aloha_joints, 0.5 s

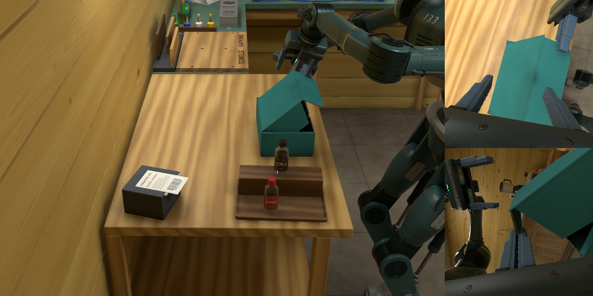R joints 35 54 -53 100 -26 55 -30, 416 -98 162, -2 100 0, 40 1 -92, 2. L joints 102 32 -92 106 -86 64 -15, 472 11 238, 24 -41 -88, -97 -6 -24, 80. Torso joints 427. Base. Camera 651 1516 874, 2 -86 -52, -100 -2 -1
[1.784, 0.563, -1.608, 1.843, -1.502, 1.118, -0.254, 0.73, 0.617, 0.942, -0.921, 1.741, -0.462, 0.952, -0.525, 0.02, 0.427, 0.000, 0.000, 0.000]

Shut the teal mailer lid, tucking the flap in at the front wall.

[1.754, 0.511, -1.598, 1.765, -1.488, 1.103, -0.339, 0.73, 0.573, 0.889, -0.874, 1.676, -0.521, 0.987, -0.889, 0.00, 0.427, 0.000, 0.000, 0.000]
